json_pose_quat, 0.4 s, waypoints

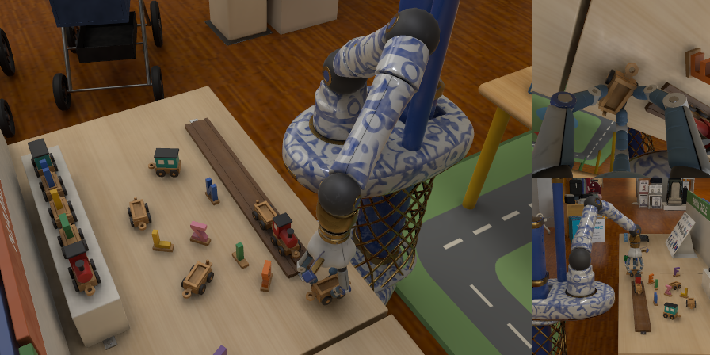R 345 388 872, 1 0 -100, -2 -100 0, 40, tips 0 -30 146, 23 14 145, -23 14 146. Base. Camera 765 905 1796, -34 -63 -70, -88 47 0
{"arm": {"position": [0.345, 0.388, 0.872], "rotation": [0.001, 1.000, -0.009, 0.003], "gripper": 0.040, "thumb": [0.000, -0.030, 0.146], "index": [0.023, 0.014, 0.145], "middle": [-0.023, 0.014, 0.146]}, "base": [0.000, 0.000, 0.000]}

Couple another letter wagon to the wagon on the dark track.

{"arm": {"position": [0.345, 0.366, 0.962], "rotation": [0.004, 1.000, -0.009, 0.001], "gripper": 0.024, "thumb": [0.000, -0.024, 0.145], "index": [0.020, 0.011, 0.145], "middle": [-0.019, 0.011, 0.145]}}
